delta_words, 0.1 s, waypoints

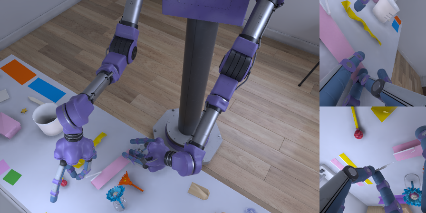R -312 913 391, -14 93 -34, 92 -1 -40, 0, tips 0 -7 179, 115 0 177, 2 9 180, -116 0 177. L -126 983 539, -84 34 42, -31 -94 15, 0, tips 0 -26 162, 32 -5 190, -1 -32 189, -32 -3 190. Camera 1770, 0 79 61, 100 1 0

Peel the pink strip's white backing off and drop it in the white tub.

R left 42 up 24 near 37 tipnear 8 cw 1 tipleft 5t500509495i501500500m498484491r500500500 L right 1 down 2 away 1 ccw 1t500498498i501500500m501501500r500499500
